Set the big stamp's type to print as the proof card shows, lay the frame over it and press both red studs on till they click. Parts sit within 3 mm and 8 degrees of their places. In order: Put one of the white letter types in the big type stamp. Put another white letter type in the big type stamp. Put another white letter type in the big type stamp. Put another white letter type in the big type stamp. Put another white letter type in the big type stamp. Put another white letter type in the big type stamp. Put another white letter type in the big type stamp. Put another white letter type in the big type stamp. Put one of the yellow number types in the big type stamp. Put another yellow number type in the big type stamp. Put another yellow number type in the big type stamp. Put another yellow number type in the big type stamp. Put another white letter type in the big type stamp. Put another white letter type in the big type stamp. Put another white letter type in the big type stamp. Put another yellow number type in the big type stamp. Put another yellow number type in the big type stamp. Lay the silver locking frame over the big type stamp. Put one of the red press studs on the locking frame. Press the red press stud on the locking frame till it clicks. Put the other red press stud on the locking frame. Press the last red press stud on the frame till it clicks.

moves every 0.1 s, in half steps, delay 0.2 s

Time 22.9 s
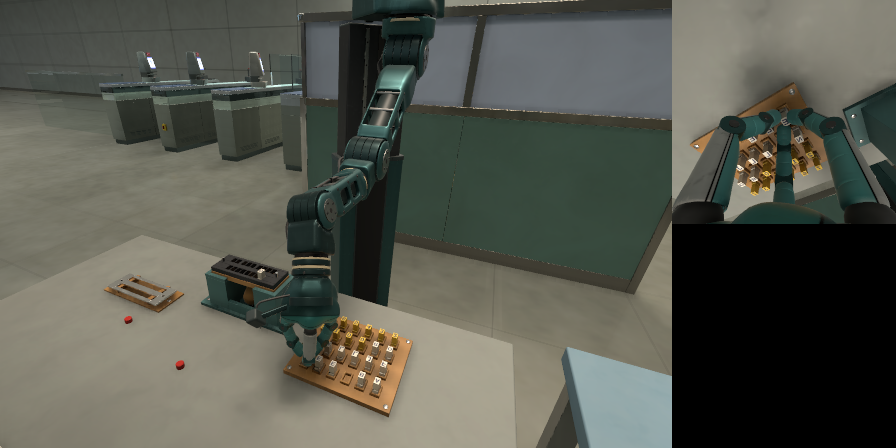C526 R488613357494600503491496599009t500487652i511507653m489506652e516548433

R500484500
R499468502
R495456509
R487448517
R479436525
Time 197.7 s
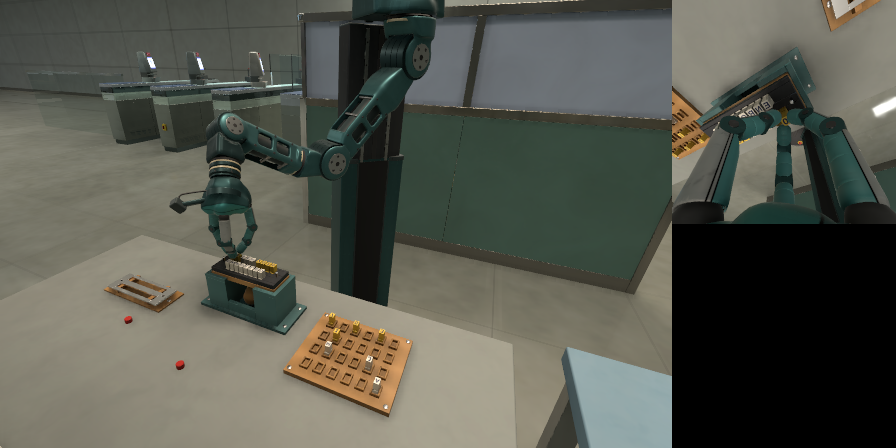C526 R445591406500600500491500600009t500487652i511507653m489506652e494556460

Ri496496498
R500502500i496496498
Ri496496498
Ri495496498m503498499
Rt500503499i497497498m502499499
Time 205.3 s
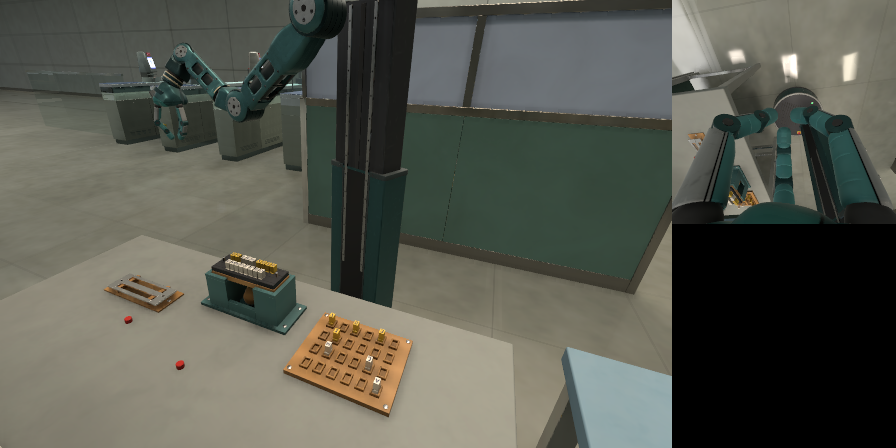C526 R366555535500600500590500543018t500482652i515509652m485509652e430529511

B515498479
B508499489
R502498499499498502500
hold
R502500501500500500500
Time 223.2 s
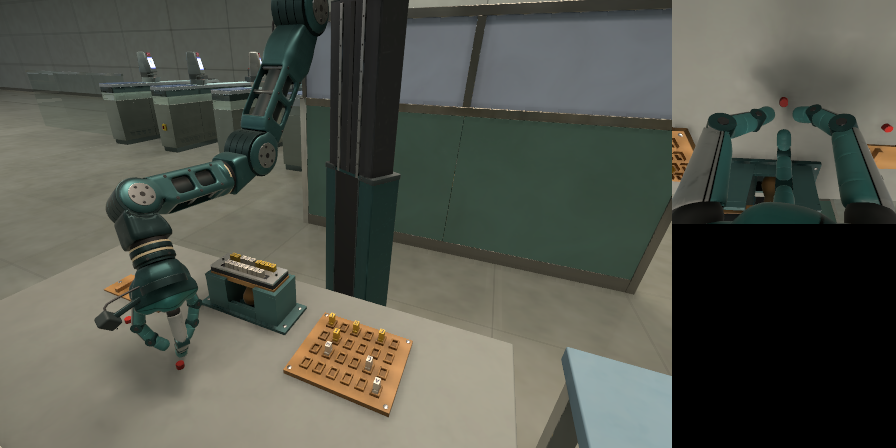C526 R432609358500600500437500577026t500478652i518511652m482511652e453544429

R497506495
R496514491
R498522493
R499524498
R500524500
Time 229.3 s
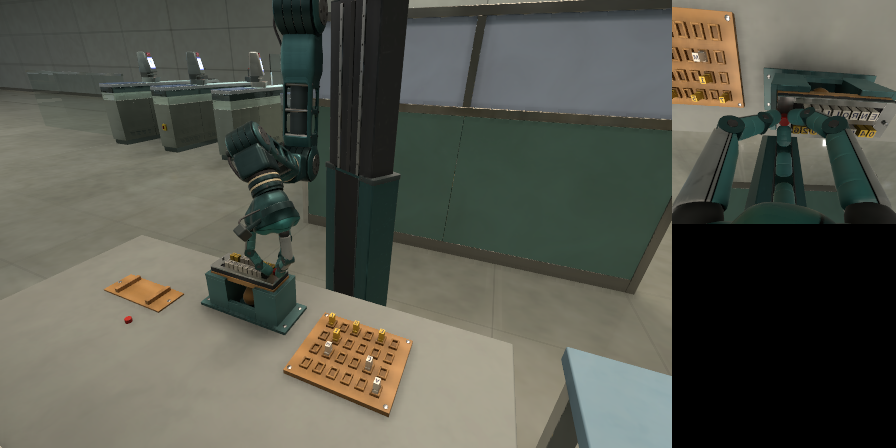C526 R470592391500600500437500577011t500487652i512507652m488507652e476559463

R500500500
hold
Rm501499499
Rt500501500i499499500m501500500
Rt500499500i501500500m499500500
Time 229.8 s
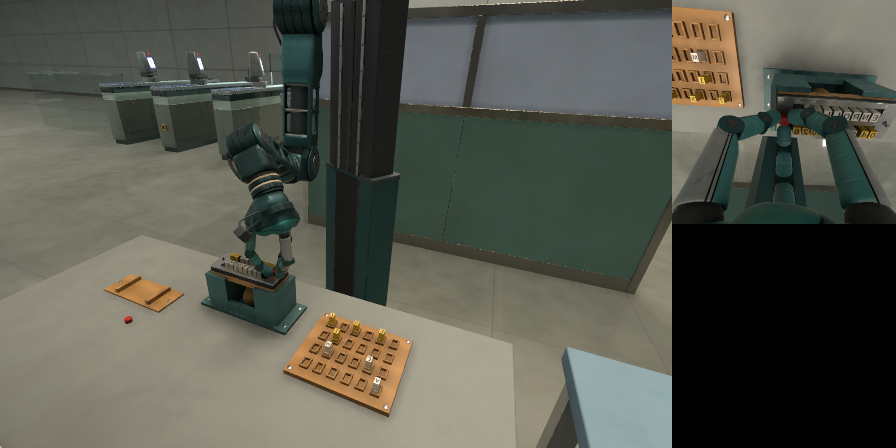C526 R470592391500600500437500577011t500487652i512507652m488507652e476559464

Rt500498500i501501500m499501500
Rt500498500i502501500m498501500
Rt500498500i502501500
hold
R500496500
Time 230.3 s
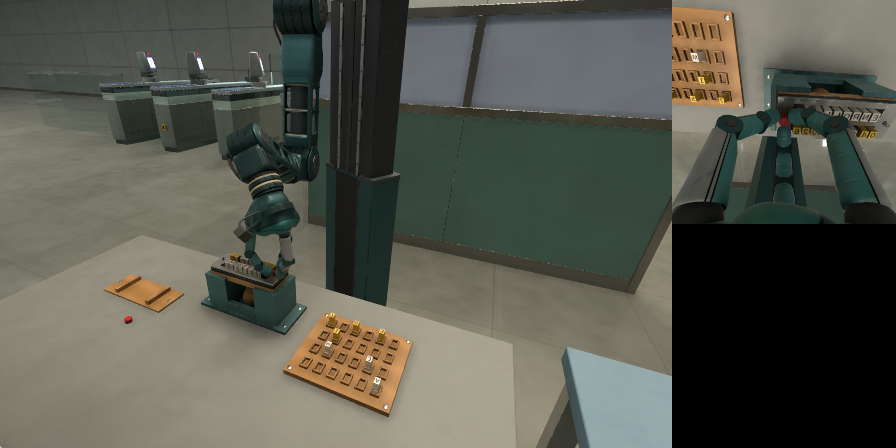C526 R470592391500600500437500577014t500485652i513508652m487508652e476559464

R500492500i502501500
R500488500i501500500
R500486500t500499500m499500500
hold
hold
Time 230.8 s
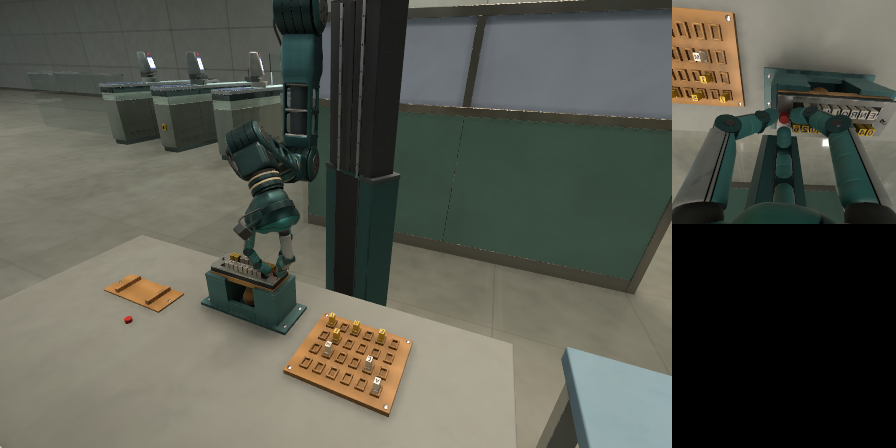C526 R470591391500600500436500577017t500484652i515509652m486508652e476559463

hold
Rt500505500i496498500m504497500
R498498501
Ri496498500m505497500
R500500500t500505500i496498500m505497500
Ri496498500m505497500
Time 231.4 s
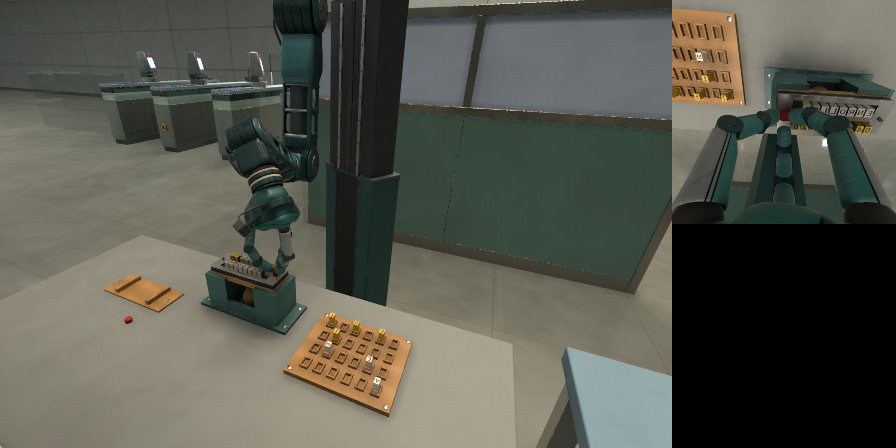C526 R470590391500600500437500577011t500487652i512507652m488507653e475559463

Rt500505500i496498500m505497500
Rt500505500i496498500m505497500
Rt500505500i496498500
Rt500502499i498499499m504498498
R500502500t500505497i494496496m508496495
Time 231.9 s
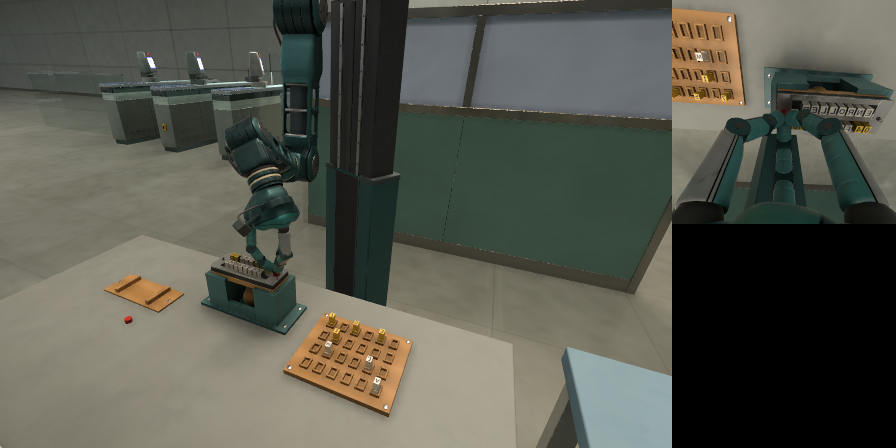C526 R470590391500600500437500577001t500492653i508505653m493504654e475559463

R500506500t500506497
R500506500i494496497m507496496
R500506500m508496497
R501506498
Rt500508496i491495495m511493494
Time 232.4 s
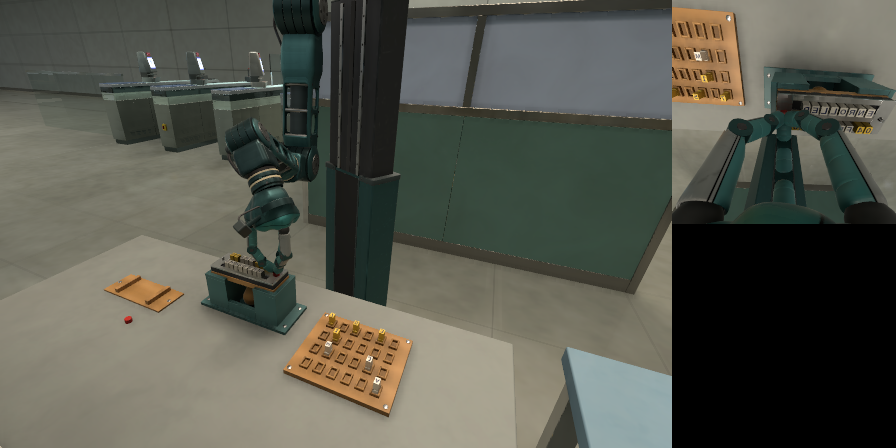C526 R470590391500600500437500577000t500493653i507504653m494504653e476559463

R499508498t500509496i489494494m512493493
Rt500510495i488493493m513492492
Rt500510494m515492491
Rt500511494i486492492m516491490
Rt500512494i485491491
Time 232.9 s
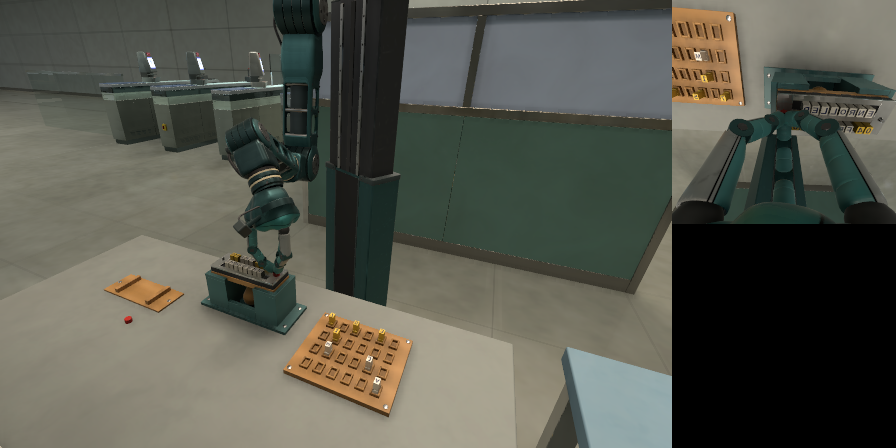C526 R470590391500600500437500577000t500493653i507504653m494504654e475559463

R501512498t500513493i484491490m518490488
R501514498i483490489m519489488
R501516498
R499518498
R499520498t500514492m519489487
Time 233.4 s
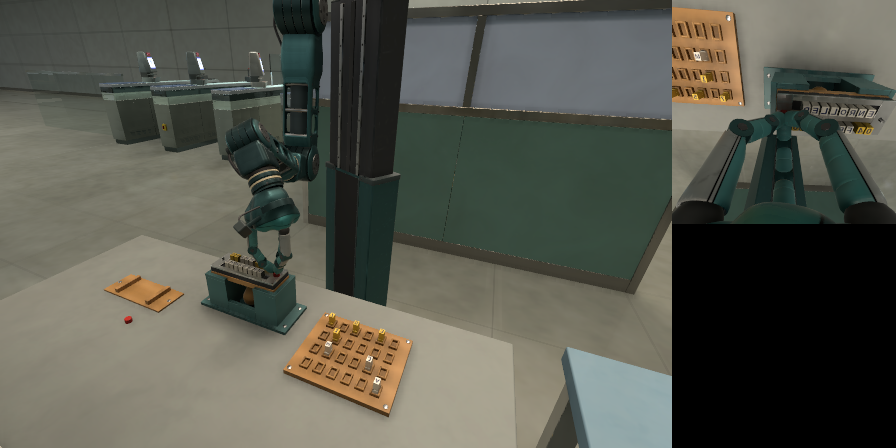C526 R470591391500600499437500577000t500494653i507504653m494504654e476559463

R499522498t500515492i482489488m521488486
R499524498t500516491i481489487m522488485
R499526498t500512494i485491491m517490490
Rt500507497i491495495m511493494
Rm511494494
hold
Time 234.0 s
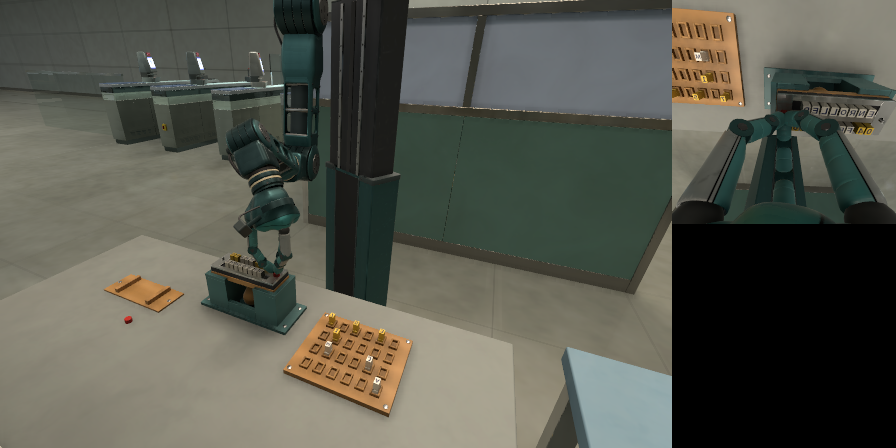C526 R470591391500600499437501577000t500494653i507504653m494504654e476559463

Rt500508496m512493494
R499520498i489494494m513493493
R499512498t500510495i488493493m514492492
R499506498t500508496i490494494m512493493
R499502498t500501497i496498496m505497496
R501498498t500494499i503502499m496502498
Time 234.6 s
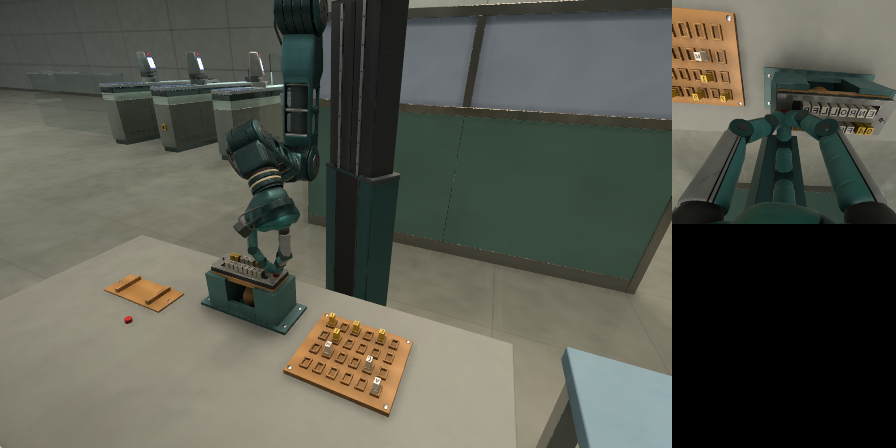C526 R470591391500600499437501577000t500493653i507504653m494504653e476559463

R501496498t500492500i506503500m493504499
R500492500t500496501i503502501m496502500
R500490500t500494501i506503501m494504501
R500488500
R500486500t500495500i505503500m495503500
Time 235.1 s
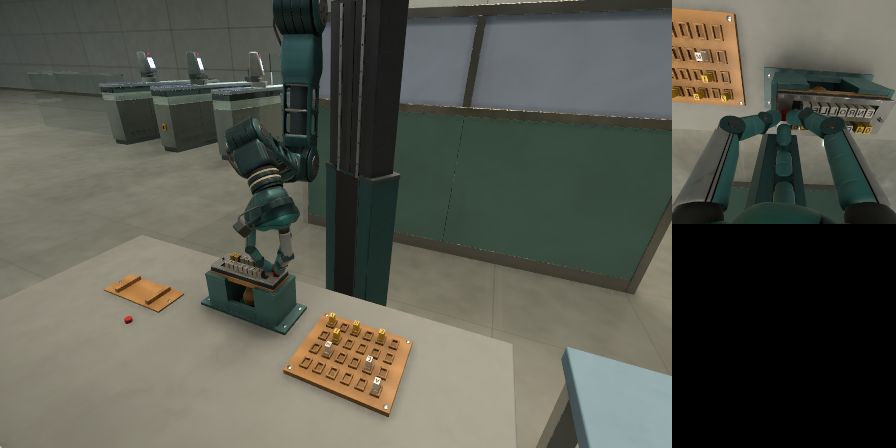C526 R470590391500600500437500577009t500486653i511506652m489506652e475559463

R500488500
R498494499
hold
R500500500
hold
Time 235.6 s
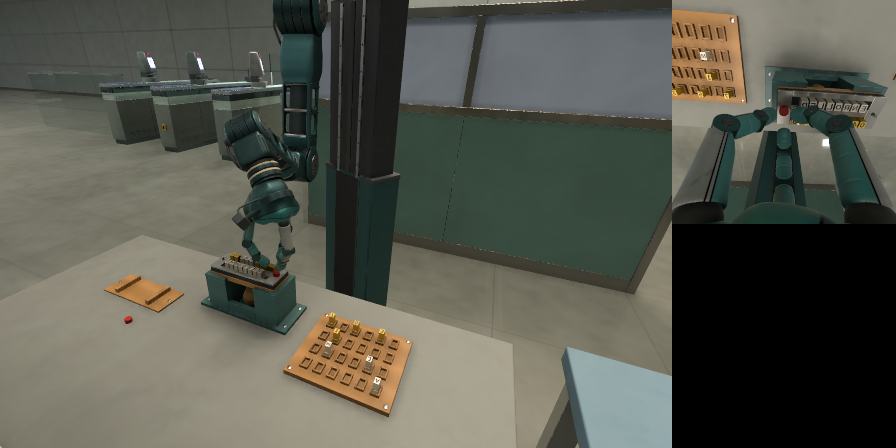C526 R470587391500600500437500577021t500481653i516510653m484509652e475559461

R492500500500502500500t500498500i502501500m498501500
R478500498500508500500
R460502495500514500500
R441502494500520500500
R422504496500526500500
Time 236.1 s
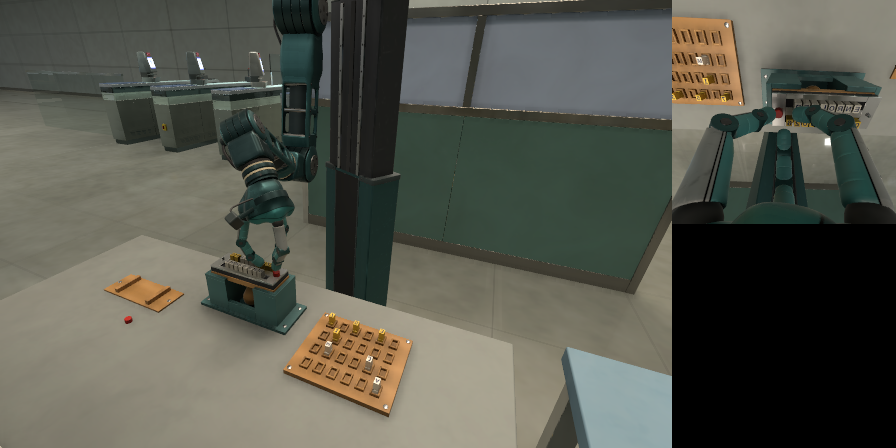C526 R466587391500600500440500580025t500479653i518510653m482510652e475559461

R406504495500532500500
R396504493500536500500
R394506492499536502500
R396510493501536502500
R398518493501536502500
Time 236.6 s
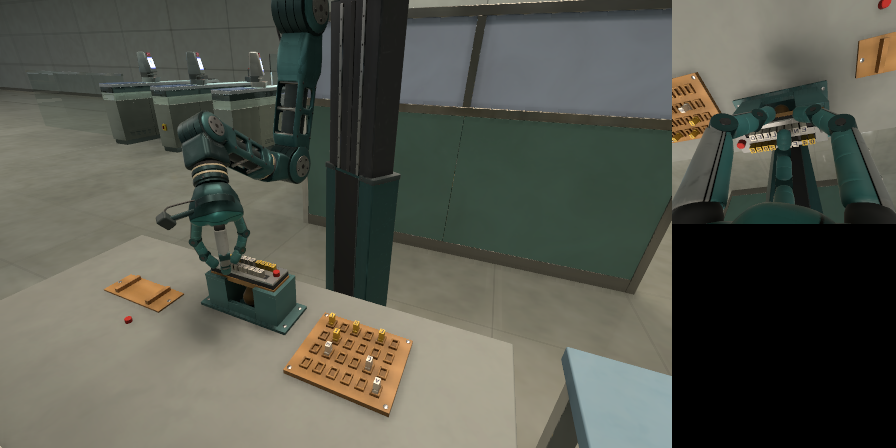C526 R442588389501600500465501594026t500479653i518511653m482511653e469558457

R402528494499536502500
R406536495499536502500
R408546494499536502500
R411554492499536502500
R419554493499534502500
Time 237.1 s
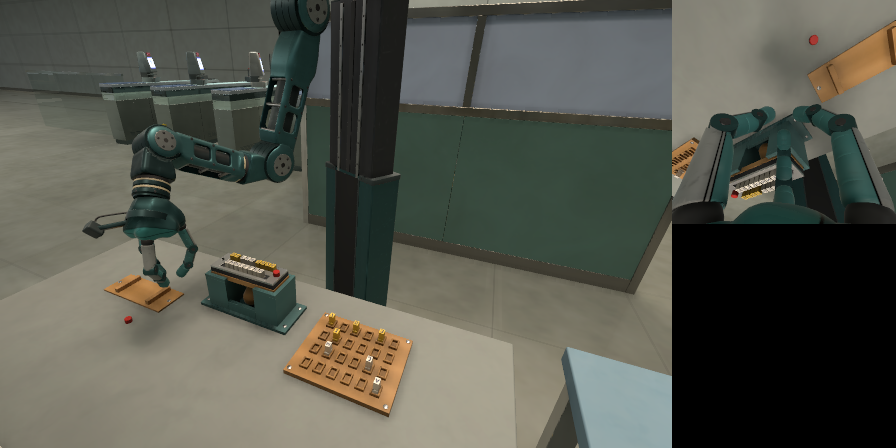C526 R415595387501600500498500600026t500479653i518511653m482511653e459555451

R431548496499530502500
R447538496499524502500
R464526496499516504500
R478516498499510504500
hold
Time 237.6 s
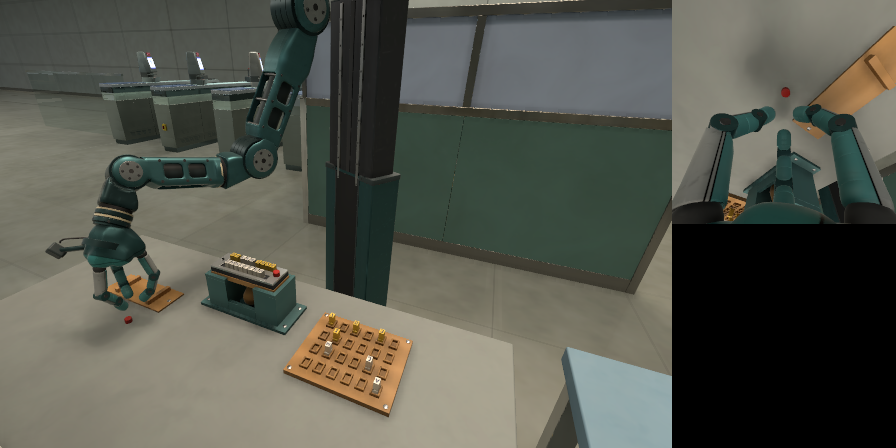C526 R395608386501600500527500596026t500479653i518511653m482511653e450551446

R498502499
hold
hold
R494506498
R490514499
R492520500
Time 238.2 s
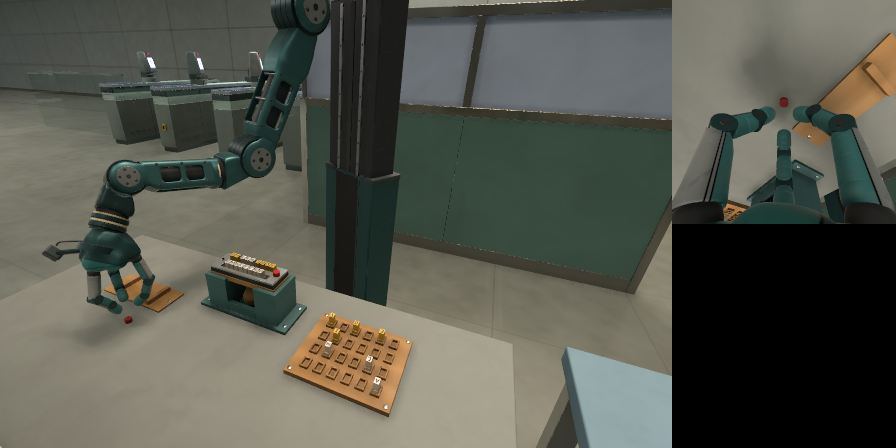C526 R394609386500600500529500596026t500479653i518511653m482511653e449550446

R496524499
R500526500
R500526500
R500522500
R500516500
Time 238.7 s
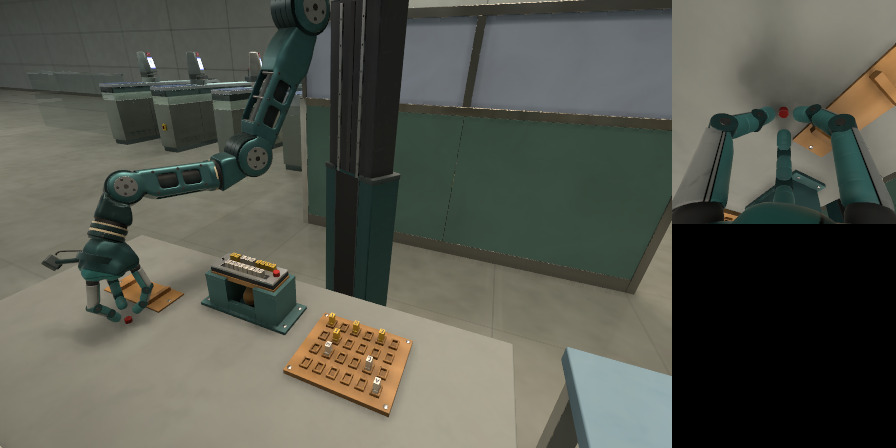C526 R393616385500600500528500596026t500479653i518511653m482511653e447549445

R500510500
R500508500
hold
hold
Rt500503500i497498500m502499500
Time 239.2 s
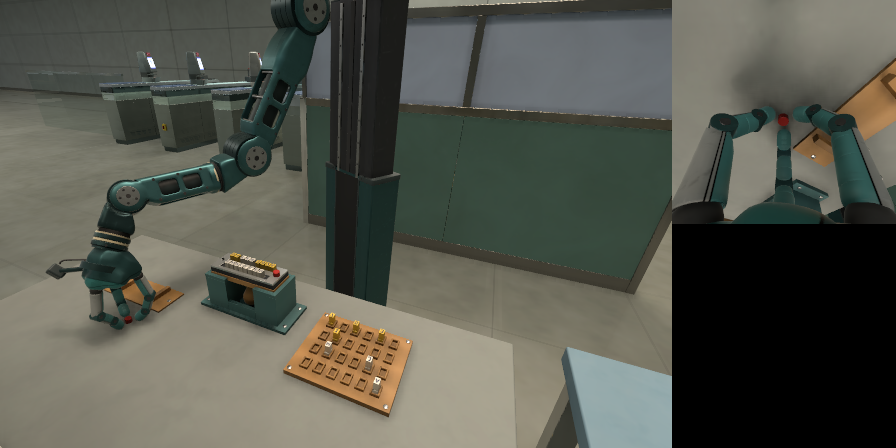C526 R392619385499600500528500596025t500479653i518511653m482511652e447549444

Rt500506500i495497500m504497500
hold
Rt500506500i495497500m504497500
Rt500506500i495497500m505497500
Rt500506500i495497500
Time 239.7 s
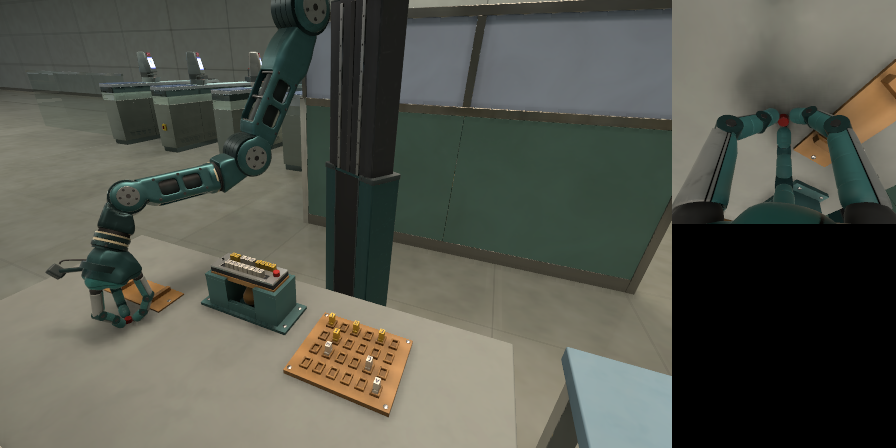C526 R392619385499600500529500596014t500485653i513508653m486508653e447549444

Rt500501499i498499499m501499499
Rt500502498i496498498m503498498
hold
hold
R500498500
R502490501
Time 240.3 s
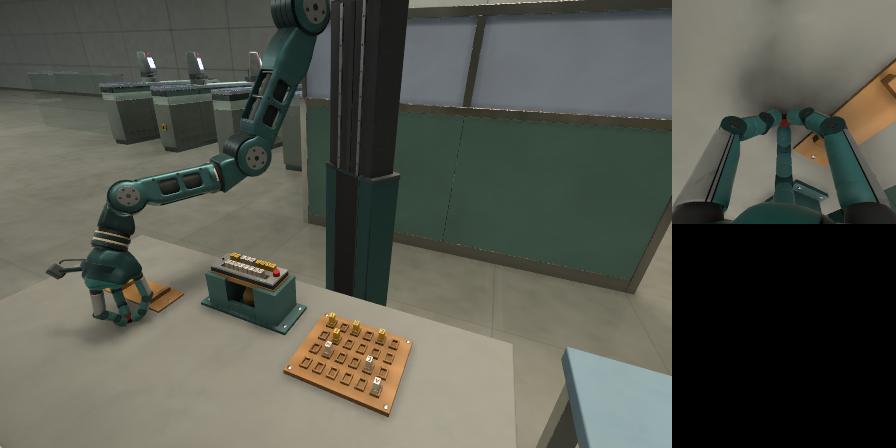C526 R392619385499600500529500596010t500488653i512507653m487508653e447549445

R506476502500494500500
R511466505500488500500
R522454510500482500500
R534446513501478498500
R545438518501472498500
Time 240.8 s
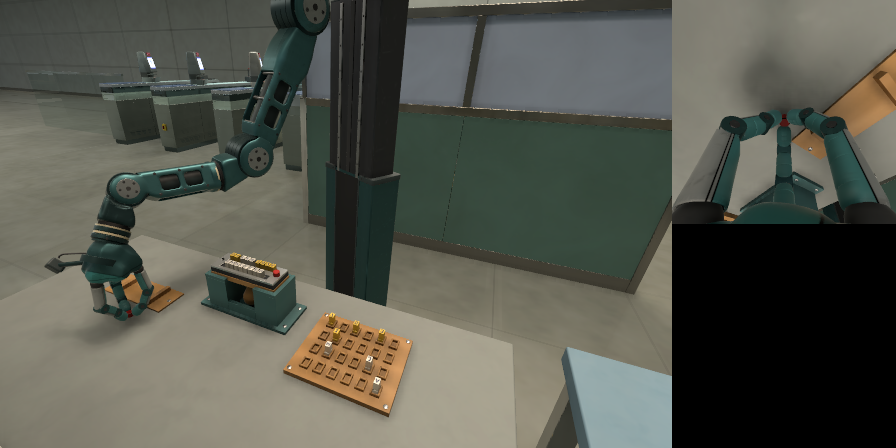C526 R394613386499600500523500597010t500488652i512507653m487508653e449551447

R554434523500466500500
R563436527500462500500
R569440529501462498500
R573450530502464499500
R575460531502464499500
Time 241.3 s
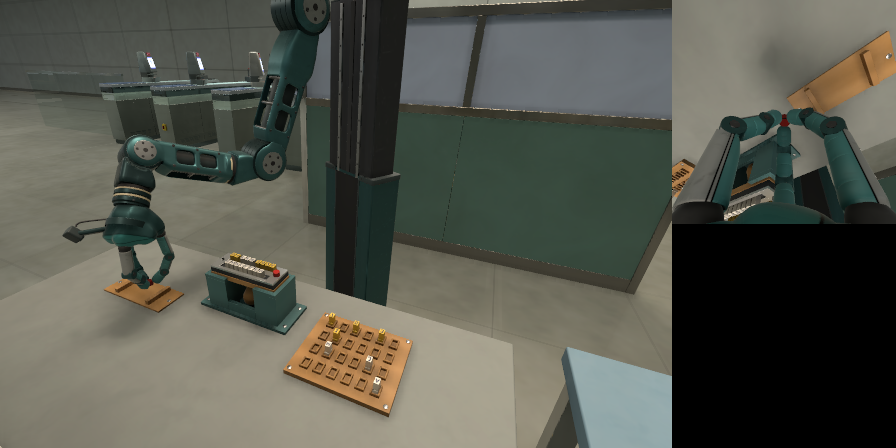C526 R407598391499600499496501600010t500488652i512507653m487508653e456554452

R578470532502462499500
R580478532501464498500
R575490531501468498500
R563500527502474499500
R547506519503480497500
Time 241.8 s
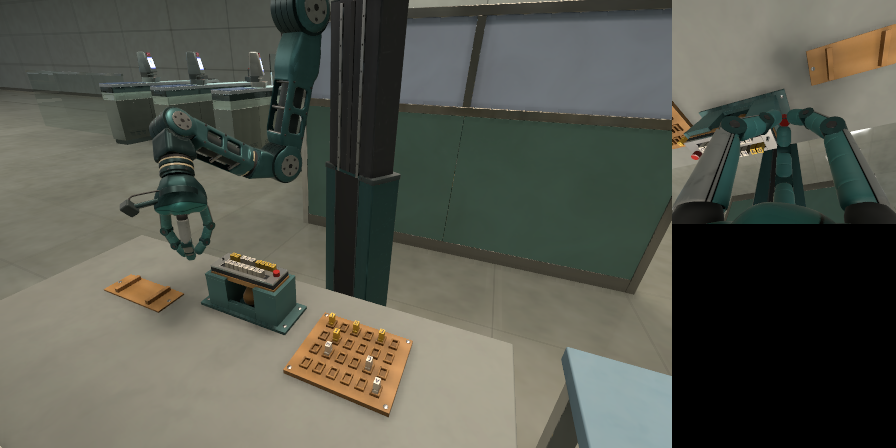C526 R427587400499600499463500593010t500488652i512507653m487508653e465557458

R532510513501486498500
R517510507501492498500
R506510502
R500508500
R498506499
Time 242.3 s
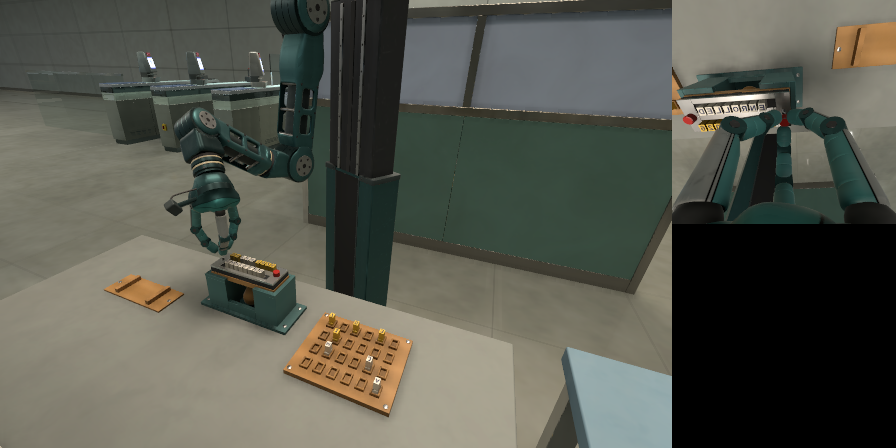C526 R439589405499600500448500585010t500488652i512507653m487508653e471559464

hold
hold
R500500500
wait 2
R501502498
R503504497
R501504496
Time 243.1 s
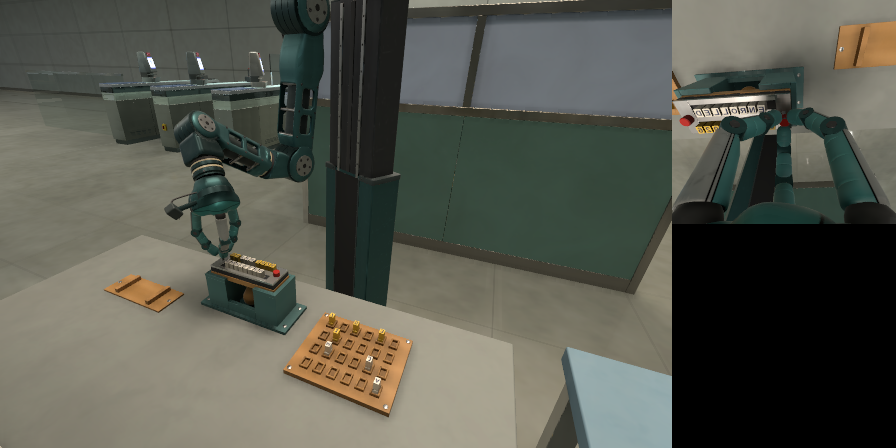C526 R439590405500600500448500585010t500488652i512507653m487508653e471559464

R501506498
R500506500
R500508500
R500508500
R499508502
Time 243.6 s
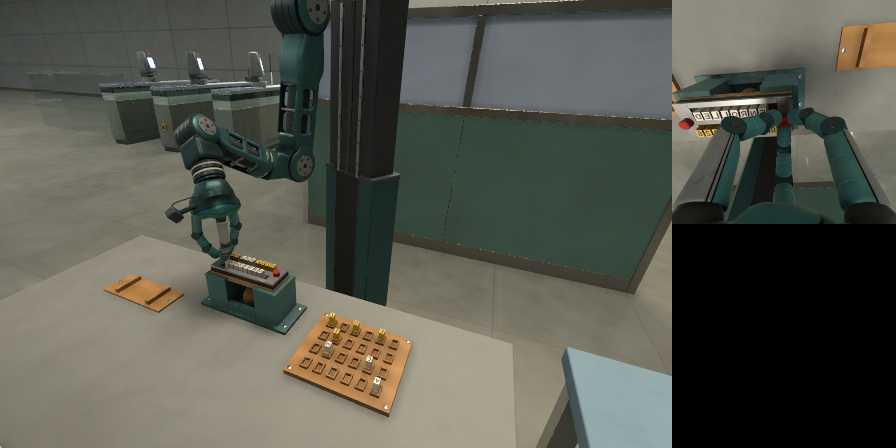C526 R439592404500600500448500585010t500488652i511507653m487508653e471559464

hold
hold
R500504500
hold
Rt500502499i497499498
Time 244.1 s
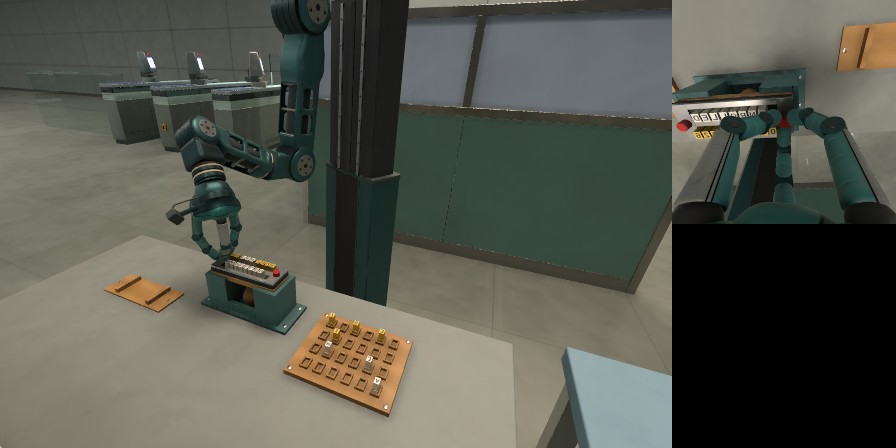C526 R439592404500600500448500585011t500487653i512507653m487507653e472559464

Rt500501500i499500500m501499500
Rt500499500i501500500m499500500
Rt500498500m499501500
Rt500497500i501501500m498501500
Rt500497500i502501500m498501500
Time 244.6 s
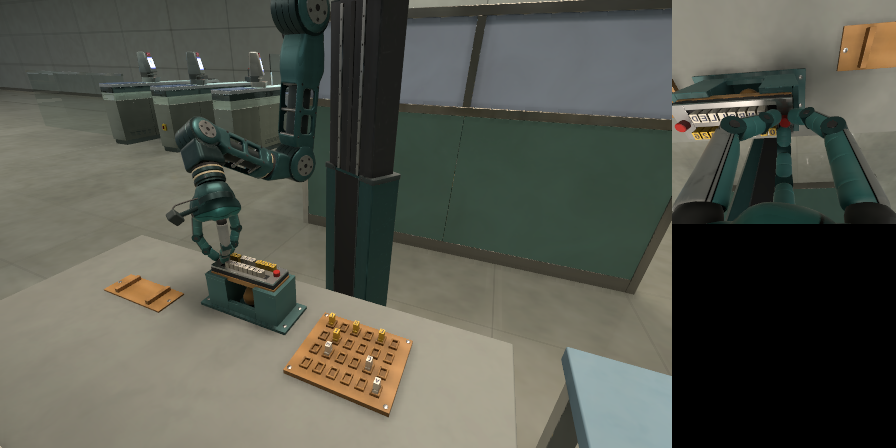C526 R439593404500600500448500585013t500486653i513507653m486508653e472559464

Rt500497500i503501500m498501500
Rm499500500
Rt500498500
Rt500498500
hold
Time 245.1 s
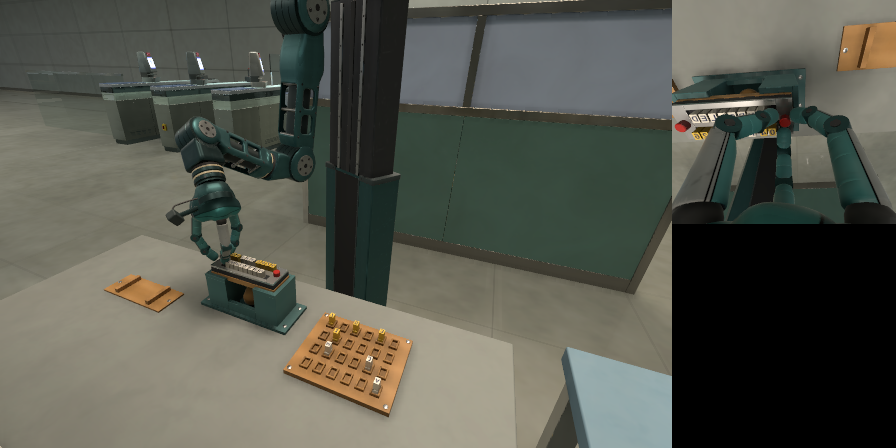C526 R439593404500600500448500585018t500483652i515509653m484509653e472559464

R500496500
R500492500t500498501
R499488502
R501486504
R501490502t500501500
R500496500i500500499
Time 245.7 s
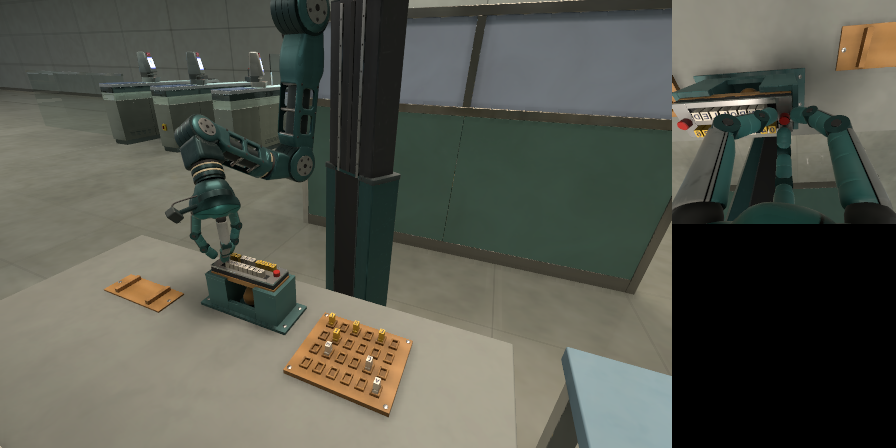C526 R439591405500600500448500585020t500482653i516509653m484509653e471559464

hold
hold
Rt500506500i495497500m505497500
Ri496498500
Rt500506500i496497500m505497500
Rt500506500i495497500m506497500
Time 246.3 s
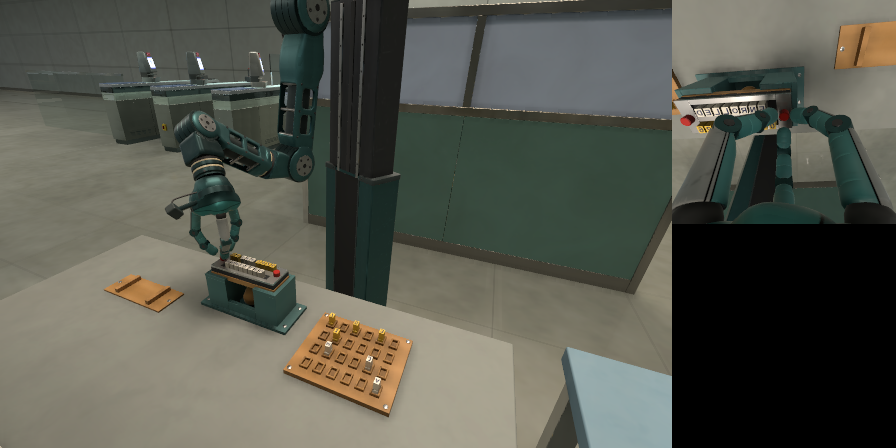C526 R439590405500600500448500585017t500484653i515508653m485509653e471559464

R498500499t500506500m506497500
Rt500506500i495497500m506497500
R500502500i495497500m505497499
R500504500t500505497i494496497m507496496
R500504500t500506497m507496496
